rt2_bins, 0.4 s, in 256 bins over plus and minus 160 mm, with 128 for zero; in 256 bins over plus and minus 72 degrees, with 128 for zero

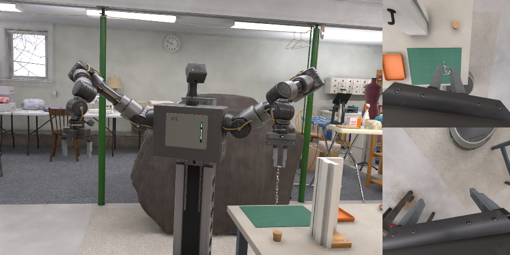R 435 -414 193, 0 0 -100, 0 100 0, 110. L 390 454 230, 20 3 -98, 18 -98 1, 20. Camera 1744 443 534, -96 -25 -13, -26 97 4

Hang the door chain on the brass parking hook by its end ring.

0 128 128 128 128 128 128 0 125 191 149 132 104 141 224
